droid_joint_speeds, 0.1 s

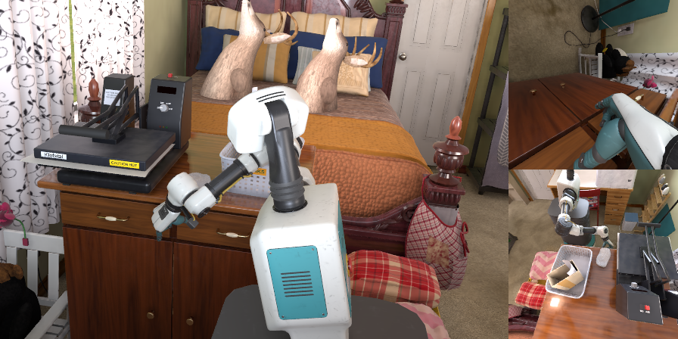R joints -18 104 123 43 -58 19, 457 -490 38, -13 -71 -70, 82 32 -48, 71, tips 15 -12 123, 15 104 124, 6 44 74, -10 40 66, -22 39 59. Torso joints 151. Camera 33 913 829, 12 -92 -36, -99 -16 7

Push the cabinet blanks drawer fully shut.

[0.04, -0.08, -0.03, 0.01, -0.02, -0.10, 0.26, 0.000, 0.000, 0.000, 0.000, 0.000, 0.000, 0.000, 0.000, 0.000, 0.000, 0.000, 0.000, 0.000, 0.000, 0.000, 0.000]
